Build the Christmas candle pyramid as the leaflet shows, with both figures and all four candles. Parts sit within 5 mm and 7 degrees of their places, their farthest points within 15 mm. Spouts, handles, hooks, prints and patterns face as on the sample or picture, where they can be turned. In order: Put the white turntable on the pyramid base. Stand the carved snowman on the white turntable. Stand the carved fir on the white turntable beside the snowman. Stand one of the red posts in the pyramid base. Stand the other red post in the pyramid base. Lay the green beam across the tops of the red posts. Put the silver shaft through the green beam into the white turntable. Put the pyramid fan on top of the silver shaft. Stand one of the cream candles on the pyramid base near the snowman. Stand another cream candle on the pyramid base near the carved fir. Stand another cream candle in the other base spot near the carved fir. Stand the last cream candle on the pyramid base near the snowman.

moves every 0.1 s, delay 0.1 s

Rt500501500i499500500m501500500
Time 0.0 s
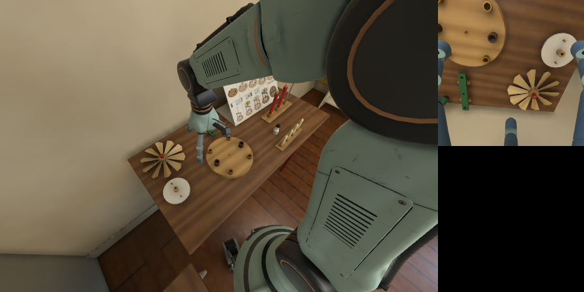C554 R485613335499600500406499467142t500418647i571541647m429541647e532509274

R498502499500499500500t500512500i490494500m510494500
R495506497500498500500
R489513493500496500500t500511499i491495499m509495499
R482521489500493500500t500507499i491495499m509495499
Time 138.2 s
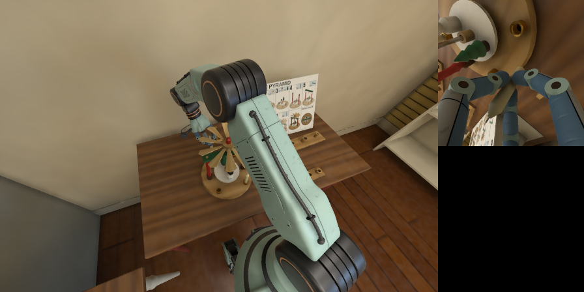C554 R484653356537589474476536590009t500489645i509506646m486507646e502547314

R502510479500501501500t499509495
R505506488t499507497i487497494m517492490
R504503495t499506497i489498495m516492491
Rt499505498i490498496m515493492
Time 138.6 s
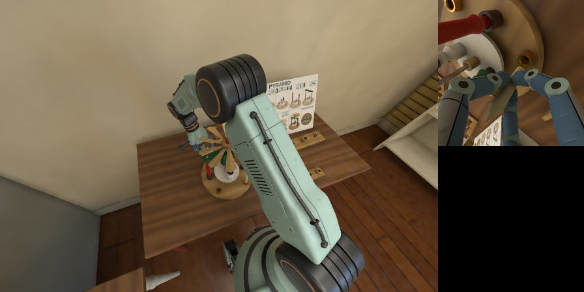C554 R484657348536590475476535590009t500489646i509506646m486507646e502545312

Rt499505497m516492490
Rt499505497i490498495m517491489
hold
R497501500499500501500
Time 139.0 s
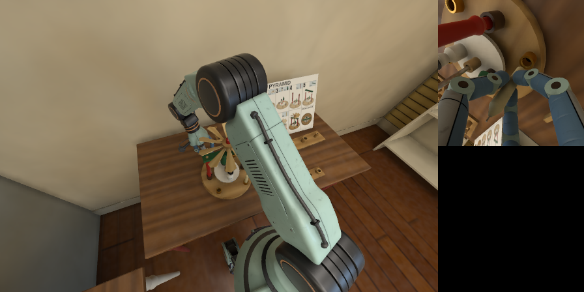C554 R484657348536590474476535590009t500489646i510506646m487507646e502545312

R495502500498500502500t499506497m516492490
R496503500498500501500
R498503500498500501500
hold
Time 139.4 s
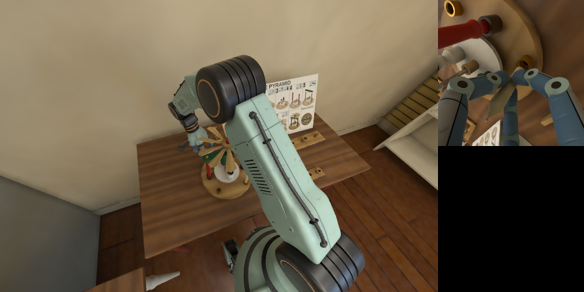C554 R483658348534590472475537590009t500489646i510505646m487507646e502546313

R500500499500500500500
hold
hold
R500501501499500501500
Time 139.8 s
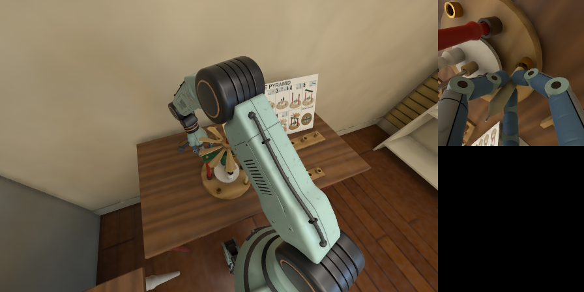C554 R483658348534590472475537589009t500489646i510505646m487507646e502546313

R500502501498500502500
R500503500
R500504499500500501500
R501505498503500503500
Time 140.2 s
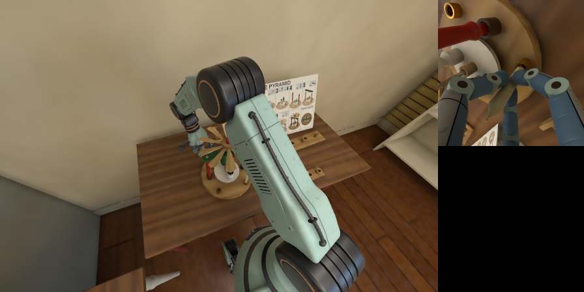C554 R483659348532590470475539589009t500489646i510505646m487507646e502547313

R503507498505500505500
R503509498
R501511498
R501513499t499508497i488500495
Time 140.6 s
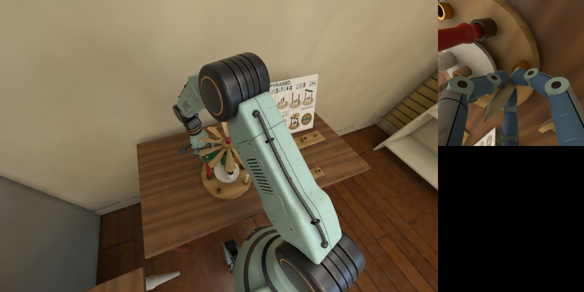C554 R483662347528593474473533590009t500488646i510505646m487506645e503545313

R501512500t499509496i486499494m517493491
R501509500t499511494i484498492m519492489
R501506499t499511494
R501506499t499511494i485498493
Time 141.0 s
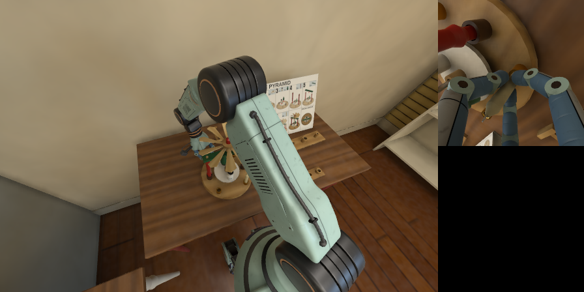C554 R483665347528593475473533590008t500488646i509504645m487506645e503547314

Rt499510494
Rt499510495
Rt499510495
R501505499t499508497i490498496m515495493
R501503499t500503499i496500499m505498498
R501500499t500499500i501501500m499500500
R500498498t500497499i503502500m497502500
R500497498t500495499i504503500m496502500
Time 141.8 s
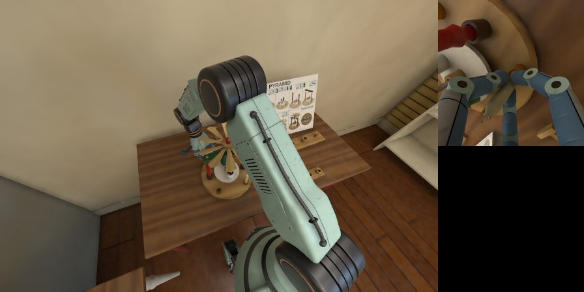C554 R483665347528593474473533590012t500487646i510505645m485506645e503546313

R498495499t500488500i512508501m490507501
R496494501m491507501
R492494503i508505501m496504501
R489494506t500497501
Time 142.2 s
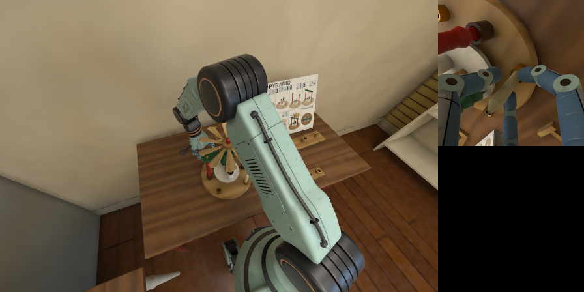C554 R482663347528593474473533590034t500476646i521511646m476513646e503546313

R486492511
R484491516
R487490520i500501500
R493489524500501500500
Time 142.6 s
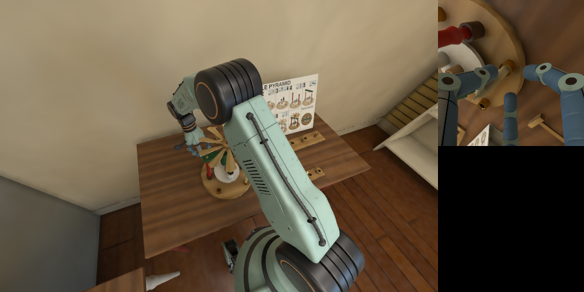C554 R476659352528592474473533590036t500474647i522512646m477513646e500549314

R507488529500502500500
R521488531499503500500
R534489531499504500500
R541490528499504499500
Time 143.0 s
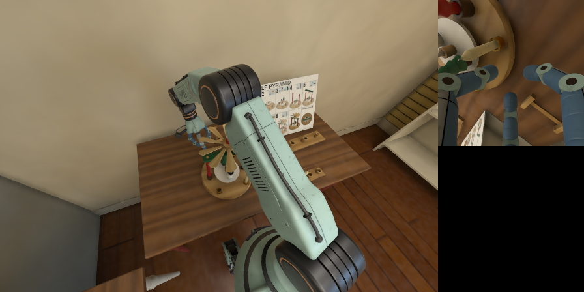C554 R483653367527592472477534591036t500474647i522513646m477513646e506553320

R546488525499505499500
R547488521498505499500
R548486516498504499500
R549485513499505499500
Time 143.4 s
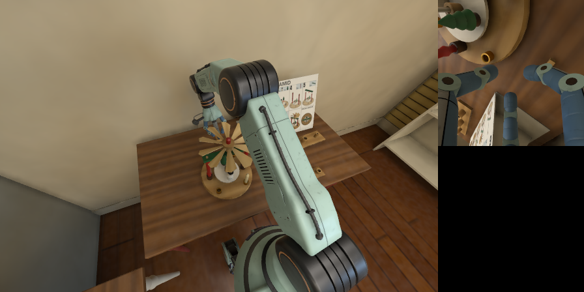C554 R501648375525591468483537591036t500474647i522513646m477513646e516552324

R549482508499505498500
R549481503498505498500
R549481497498505498500
R548482491498505498500
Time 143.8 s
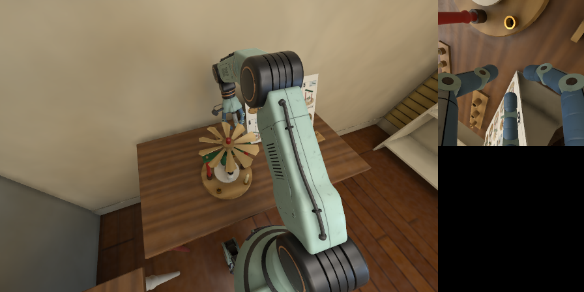C554 R523640378524590464491539592036t500474647i522513646m477513646e528546324

R547485485498505498500
R547488479498505498500
R544493474498505499500
R543497471498505498500
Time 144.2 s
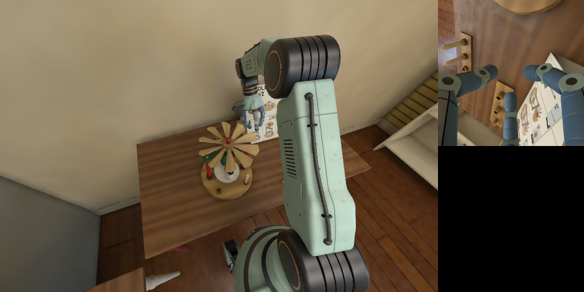C554 R546634369523589459500542591036t500474647i522513646m477513646e538536319

R542500469498505498500
R540503468498504498500
R539507466498504498500
R538509465498505498500
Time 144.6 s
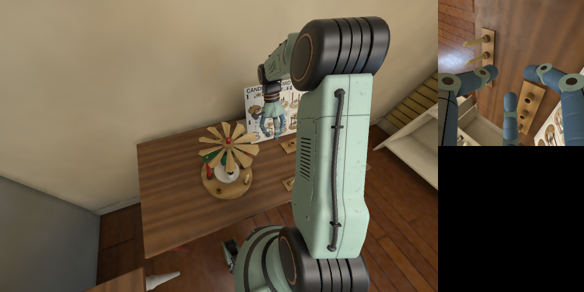C554 R562635356522587456506544590036t500474647i522513646m477513646e545530312

R537509465498505498500
R537511464498504498500
R536512464498504498500
R534513466498504498500
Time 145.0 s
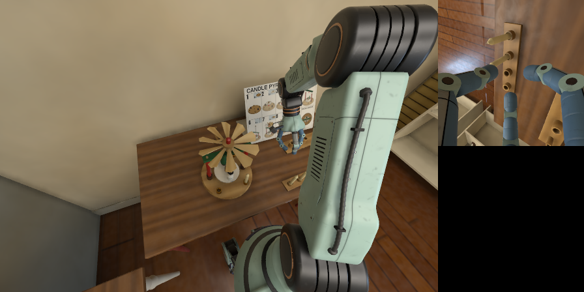C554 R578640340521585452514546588036t500474647i522513646m477513646e552526308

R530513469
R523511475499502499500
R515508484
R508506491499501499500
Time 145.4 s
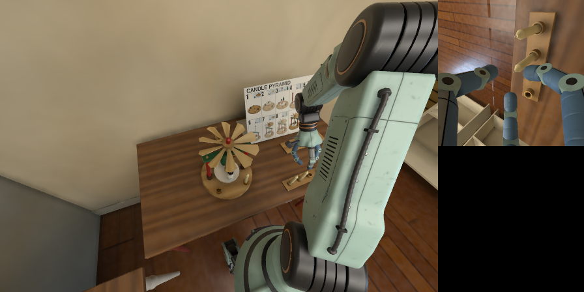C554 R590645328520584450518547586036t500474647i522513646m477513646e558526307

R503503496
R501501499
hold
R500500500
R500501500t500501499
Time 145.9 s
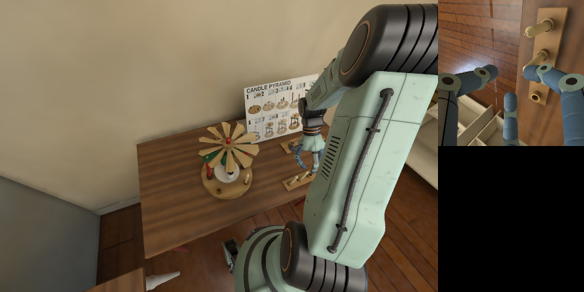C554 R592646326520584449519548586036t500474647i522513646m477513646e558526308

R500507501t500505498i495497498m505498498
R500515502501500500500t500501500i501500500m500501500
R500526502t500504499i495497498m505498498
R500534500t500507497i491494496m510495496
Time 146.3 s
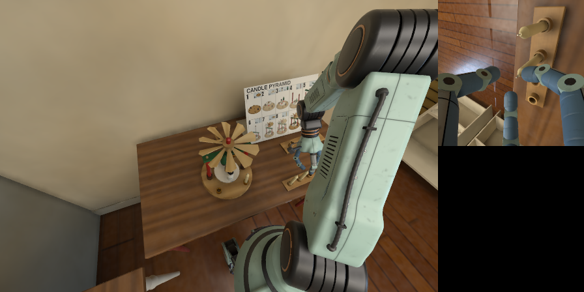C554 R592653327520584450519547586032t500476646i520512646m479512645e560530312

R500533500t500498501i501501501m499500501
R499529500
R499520500
R500512500
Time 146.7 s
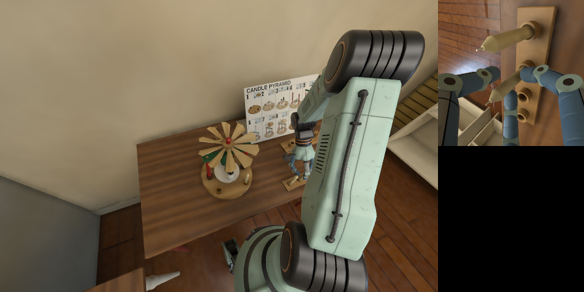C554 R592665326520584449519547586032t500475647i520512646m479512646e562538318

R500506500
hold
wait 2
Rt500506500i496497500m504498500
hold
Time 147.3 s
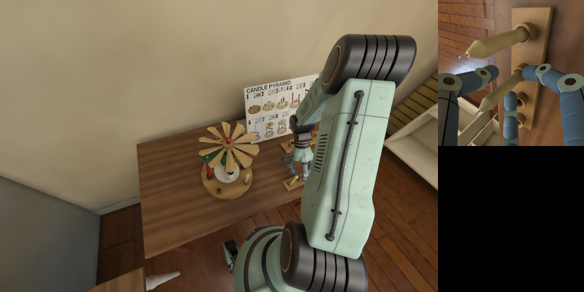C554 R592667326520584450519547586034t500475647i521512646m479512646e562539319

Rt500506500
Rt500506500i496498500m504498500
Rt500506500i496498500m504498500
Rt500506500i496498500m504498500
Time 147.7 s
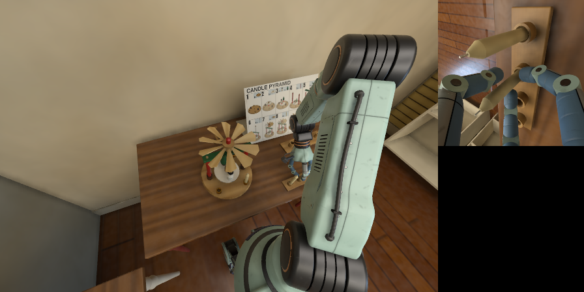C554 R592667326520584450519547586021t500483647i516509647m483510646e562539319

Rt500506500i496498500m504498500
Rt500506500i496498500m504498500
Rt500501499i496497500m499500500
Ri496497500m499500500
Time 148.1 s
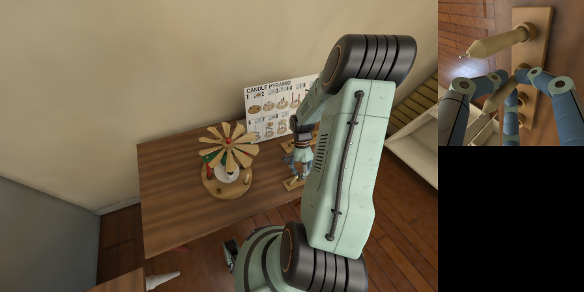C554 R592667327520584450519547586013t500488648i512507647m486509647e562539319

Rt500506497i496497497m506496497
Rt500512495i491495494m513492493
Rt500513495i489494493m516491492
hold
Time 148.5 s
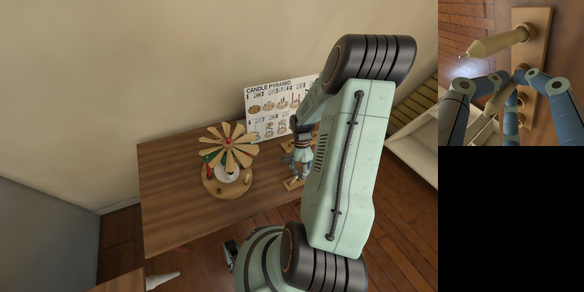C554 R592667327520584450519547586010t500490646i510506646m486508647e562539319

R501499500t500510495
R501497500
R500492500m515490491
R500486500i488496493m515489491
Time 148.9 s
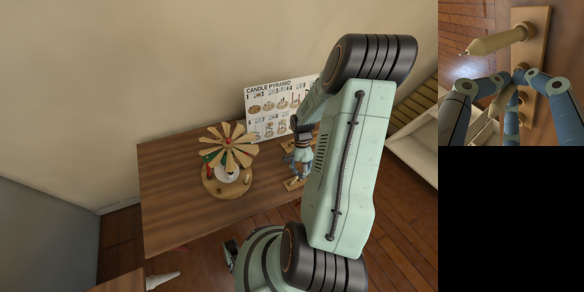C554 R592666327520584450519547586009t500491646i510505646m486509647e562537318

R500484500
R500488499m516489490
R500493500t500510495m517489490
Ri488496494
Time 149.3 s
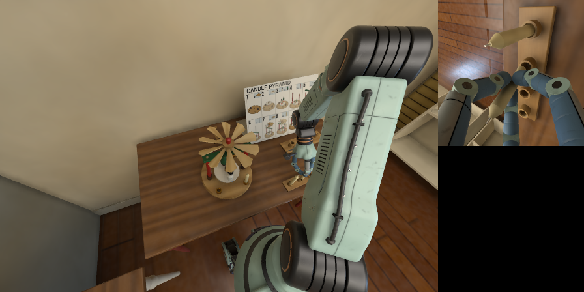C554 R592660327520584450519547586008t500491646i510505645m486509647e561534315

Ri487496493m518489489
Rm518488489
Rt499511495i486495493
R497499502500501500500t499511494i486495492
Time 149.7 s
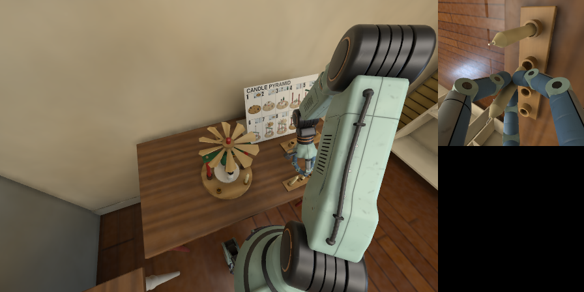C554 R592660327520584450519547586008t500491646i510506645m486508647e561534315

R493497506501502500500t499511494
R486496513502506500500t499512494i485495492
R477495520503510499500i485495491m519488488
R469495524504513499500t499512494
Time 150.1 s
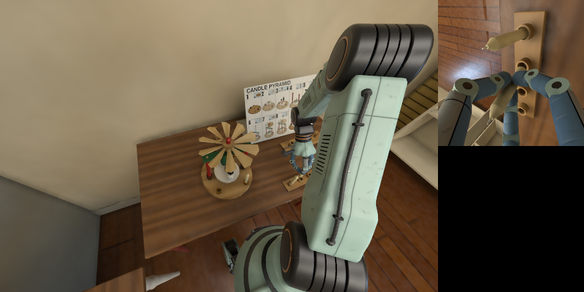C554 R585658332517585450527544585008t500492646i509506645m486508647e558534316

R466497525505515499500t499512493i484495491m520488487
R465499522504515499500
R464501517504516500500
R463502514504516500500t499511494
